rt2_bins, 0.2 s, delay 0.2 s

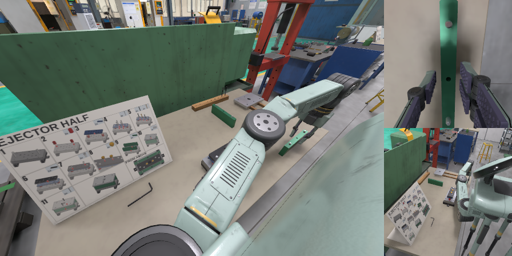R 282 -694 72, 0 0 -100, -100 2 0, 33. Base. Camera 224 -48 504, 61 -42 -67, -57 -82 0

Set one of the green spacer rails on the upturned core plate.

0 128 128 128 128 128 128 254 128 128 128
